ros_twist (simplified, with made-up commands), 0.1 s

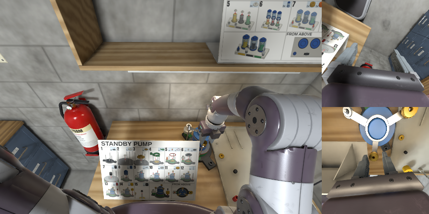R 393 -203 203, 1 1 -100, 19 -98 -1, 38. L 136 387 178, 0 -1 -100, -30 95 -1, 94. Base. Camera 23 2 769, 72 1 -69, 1 -100 0

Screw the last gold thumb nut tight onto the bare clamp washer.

right_twist: {linear: {x: 0.017, y: -0.132, z: 0.037}, angular: {x: -0.04, y: -0.01, z: 0.94}}
right_gripper: {position: 0.038}
left_twist: {linear: {x: 0.000, y: 0.000, z: 0.000}, angular: {x: 0.00, y: 0.00, z: 0.00}}
left_gripper: {position: 0.094}
cmd_vel: {linear: {x: 0.000, y: 0.000}, angular: {z: 0.00}}
